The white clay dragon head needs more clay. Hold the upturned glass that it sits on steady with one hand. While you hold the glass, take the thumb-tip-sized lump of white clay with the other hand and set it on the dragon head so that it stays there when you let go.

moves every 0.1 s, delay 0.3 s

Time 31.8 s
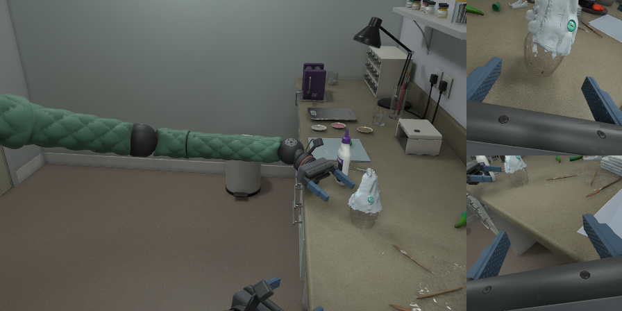C525 R531648398572520566567500426095e387633290 L577651501558526423420500440105e418630554

hold
R498497501
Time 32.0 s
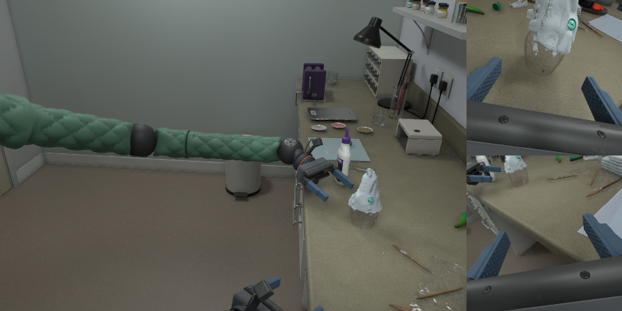C525 R531648398572520566567500426095e386633290 L577651501558526423420500440105e418630554

hold
L498499499
hold
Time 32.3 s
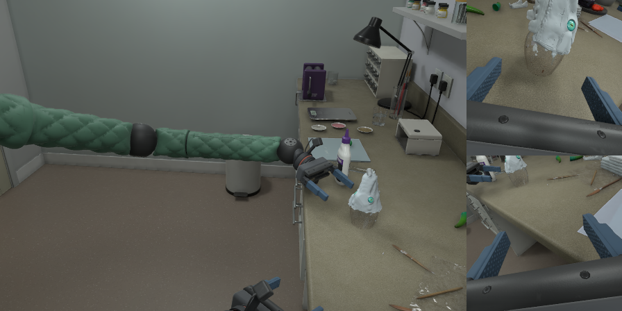C525 R531648398572520566567500426095e386633290 L577651501558526423420500440105e418630554

L498498500
hold
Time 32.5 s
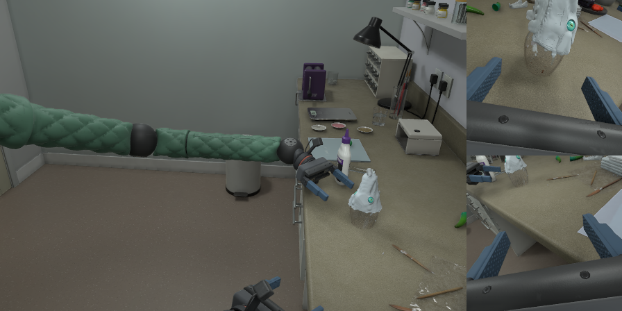C525 R531648398572520566567500426095e387633290 L577651501558526423420500440105e418630554

hold
hold
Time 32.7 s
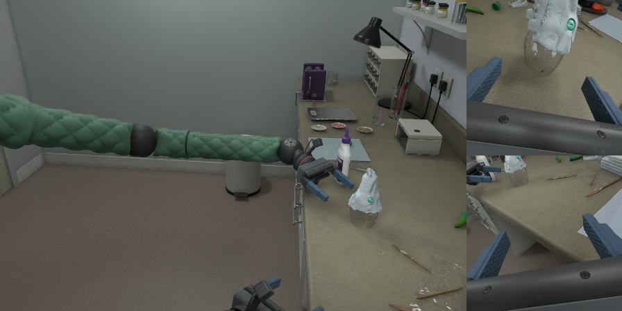C525 R531648398573520566567500426095e387633290 L577651501558526423420500440105e418630554

hold
hold
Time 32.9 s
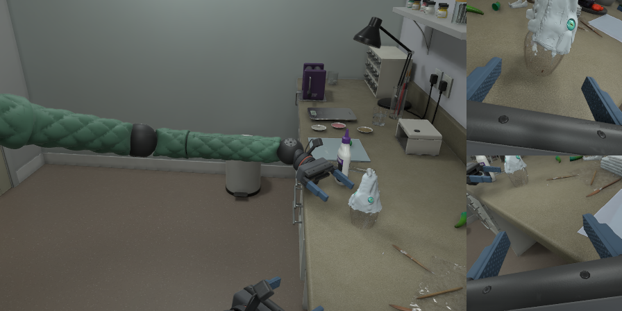C525 R531648398573520566567500426095e387633290 L577651501558526423420500440105e418630554

hold
hold
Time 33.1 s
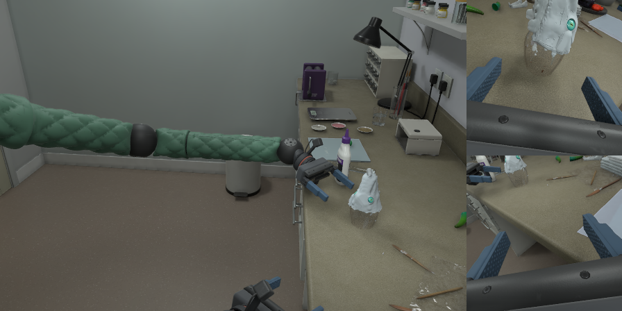C525 R531648398573520566567500426095e387633290 L577651501558526423420500440105e418630554

hold
hold
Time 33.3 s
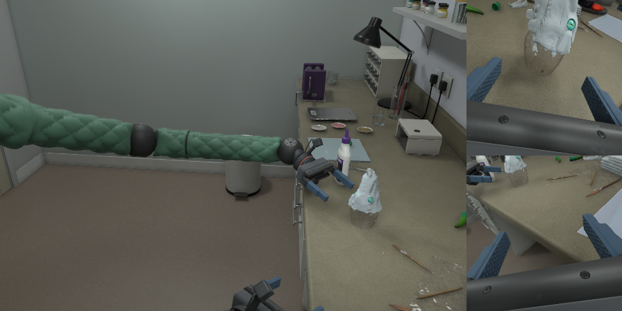C525 R531648398573520566567500426095e387633290 L577651501558526423420500440105e418630554

hold
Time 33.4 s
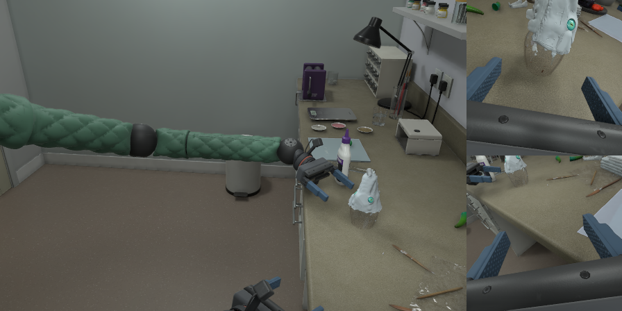C525 R531648398573520566567500426095e387633290 L577651501558526423420500440105e418630554

hold
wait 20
R497498500
done
